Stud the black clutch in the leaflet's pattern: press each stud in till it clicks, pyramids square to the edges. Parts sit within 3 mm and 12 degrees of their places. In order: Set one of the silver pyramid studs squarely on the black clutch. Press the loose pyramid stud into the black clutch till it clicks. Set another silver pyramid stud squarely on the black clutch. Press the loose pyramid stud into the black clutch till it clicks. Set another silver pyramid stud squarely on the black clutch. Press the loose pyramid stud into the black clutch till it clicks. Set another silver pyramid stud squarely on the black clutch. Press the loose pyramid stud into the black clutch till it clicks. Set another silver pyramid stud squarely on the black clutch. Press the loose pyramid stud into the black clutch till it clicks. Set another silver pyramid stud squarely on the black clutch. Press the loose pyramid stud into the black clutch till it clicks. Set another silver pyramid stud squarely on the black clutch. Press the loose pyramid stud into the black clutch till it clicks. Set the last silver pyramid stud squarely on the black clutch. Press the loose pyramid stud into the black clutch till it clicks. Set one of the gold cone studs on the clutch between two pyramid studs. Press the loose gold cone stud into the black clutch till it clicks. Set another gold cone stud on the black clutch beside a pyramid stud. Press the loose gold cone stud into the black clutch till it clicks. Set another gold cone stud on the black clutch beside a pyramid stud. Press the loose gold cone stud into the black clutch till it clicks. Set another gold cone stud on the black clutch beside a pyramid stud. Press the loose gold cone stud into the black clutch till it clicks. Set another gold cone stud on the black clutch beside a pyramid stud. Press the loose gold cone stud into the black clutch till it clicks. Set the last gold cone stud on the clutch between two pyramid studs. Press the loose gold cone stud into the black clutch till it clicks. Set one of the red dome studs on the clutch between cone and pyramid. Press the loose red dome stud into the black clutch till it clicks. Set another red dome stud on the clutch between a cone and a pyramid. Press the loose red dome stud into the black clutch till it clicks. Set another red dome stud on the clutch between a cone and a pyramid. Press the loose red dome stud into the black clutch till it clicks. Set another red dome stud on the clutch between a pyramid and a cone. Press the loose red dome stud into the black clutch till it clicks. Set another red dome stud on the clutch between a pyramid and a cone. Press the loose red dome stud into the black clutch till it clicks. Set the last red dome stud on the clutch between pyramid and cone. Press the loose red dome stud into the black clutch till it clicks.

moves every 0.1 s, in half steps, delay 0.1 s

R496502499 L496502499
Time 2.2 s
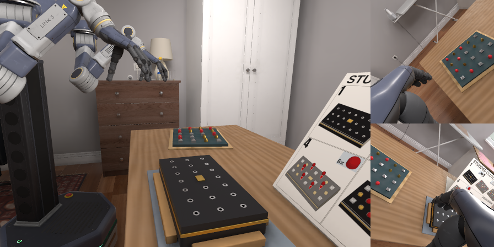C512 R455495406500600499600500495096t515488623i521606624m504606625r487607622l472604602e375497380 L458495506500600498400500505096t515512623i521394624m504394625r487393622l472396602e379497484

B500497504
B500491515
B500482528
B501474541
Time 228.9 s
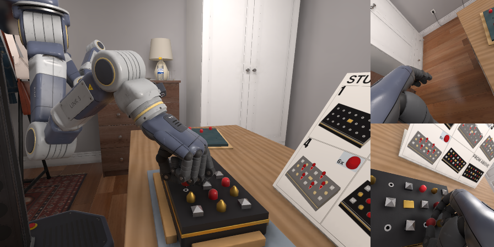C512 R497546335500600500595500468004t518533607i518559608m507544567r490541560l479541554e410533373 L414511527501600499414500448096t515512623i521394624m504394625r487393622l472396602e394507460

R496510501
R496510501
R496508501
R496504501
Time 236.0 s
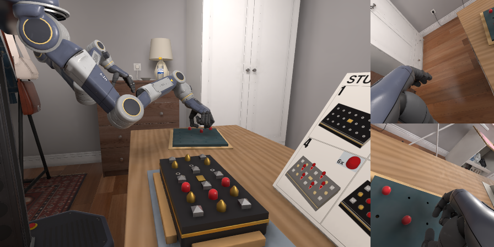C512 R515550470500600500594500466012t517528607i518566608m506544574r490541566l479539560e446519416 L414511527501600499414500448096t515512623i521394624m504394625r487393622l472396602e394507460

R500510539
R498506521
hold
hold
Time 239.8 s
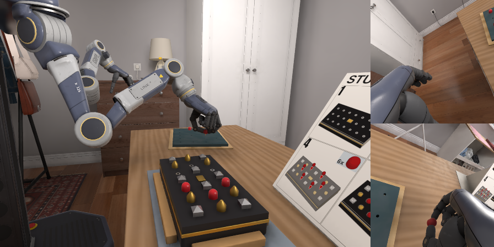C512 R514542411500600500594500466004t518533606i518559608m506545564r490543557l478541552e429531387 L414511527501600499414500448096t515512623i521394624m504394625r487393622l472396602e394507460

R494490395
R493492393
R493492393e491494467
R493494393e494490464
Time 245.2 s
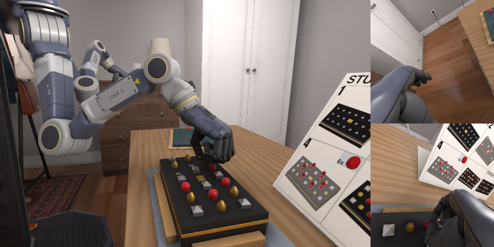C512 R512544357500600500594500465000t517539607i519552608m506543574r490540566l478539560e419532375 L414511527501600499414500448096t515512623i521394624m504394625r487393622l472396602e394507460

R496514501t500502499
R496526499t500502498i500496498m500500499r500500499l501500498
R496540499t502510493i502488493m500500497r500500497l501500497
R496548501t503519488i504482487
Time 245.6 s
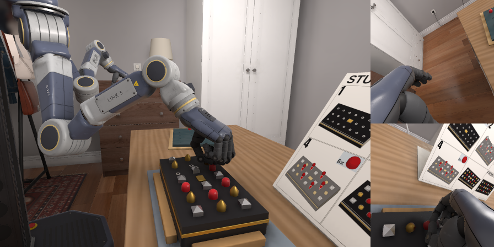C512 R513545357502600500594498465000t517540605i519551606m506543574r490540566l479539559e418532375 L413511527501600499414501448096t515512623i521394624m504394625r487393622l472396602e394507460

R494552501t504524484i505478484m500500497r500500497l501500497
R494552501m500500497r500500497
Rt505524486i505479486m500500497l501500498
Rm500500497r500500497l500500498
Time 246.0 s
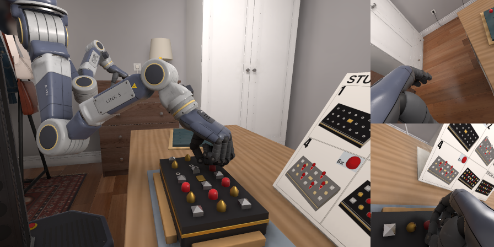C512 R513546357503600499594497465000t517540603i520551604m507544569r490540561l480539555e417533376 L413511527501600499414501448096t515512623i521394624m504394625r487393622l472396602e394507459

R494552501t500500504i499500504m500500505r500500505l499500504
R494548501t500494504i498510504m500500503r500500504l500500503
R496522501t500489503i498515503l500499503
R497496503501500506500t500489504m500500502r500500502l500500502e519486484
R496480509t500486506i498512504
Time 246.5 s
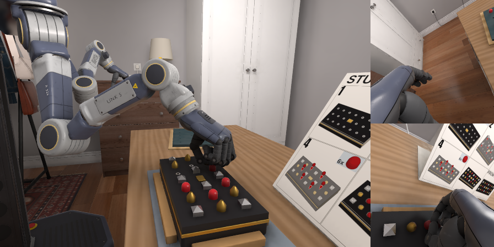C512 R513546357500600500594500465000t517537602i518560606m507544572r491540565l479539558e419532375 L414511527501600499414500448096t515512623i521394624m504394625r487393622l472396602e394507459

R491472522t500489505i499503501m500500503
R489478555t500497501
R489490584t500502500
R489500603t500503499
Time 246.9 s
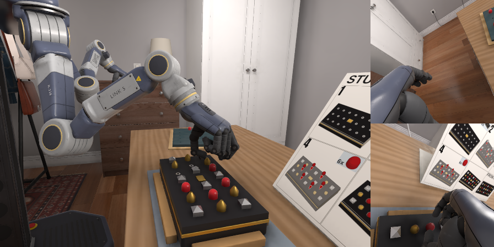C512 R512542365500600500594500465015t517525607i517566608m507543575r491540566l479539560e419533377 L414511527501600499414501448096t515512623i521394624m504394625r487393622l472396602e395507460

R490502606
R489502609
R489502609e522496516
R489504609e527494513
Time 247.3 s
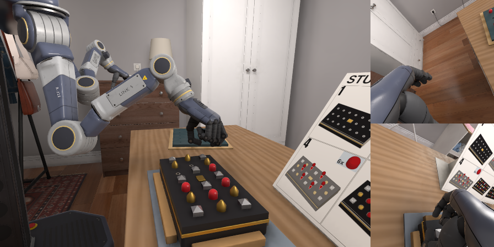C512 R511542385500600500594500465012t517527607i517566608m507543575r491540566l479539560e420534383 L414511527501600499414500448096t515512623i521394624m504394625r487393622l472396602e394507460

R491504608
R489506609
R489508609
R489510609
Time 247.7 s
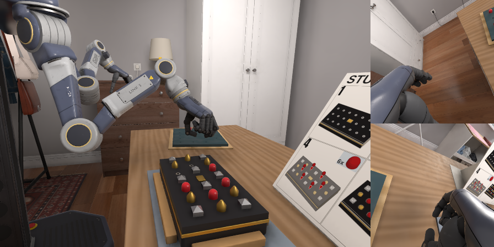C512 R509543410500600500594500465012t517527607i517566608m507543575r491540566l479539560e424534387 L414511527501600499414500448096t515512623i521394624m504394625r487393622l472396602e394507460

R489510609500498500500
R488510607e545480529
R488510607e548476533
R490508606
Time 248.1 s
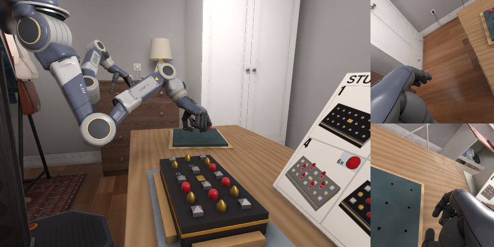C512 R507546437500600499594500466012t517527607i517566608m507543575r491540566l479539560e434530396 L414511527501600499414500448096t515512623i521394624m504394625r487393622l472396602e394507460

R491508608
R489508609
R489508609
R488510607
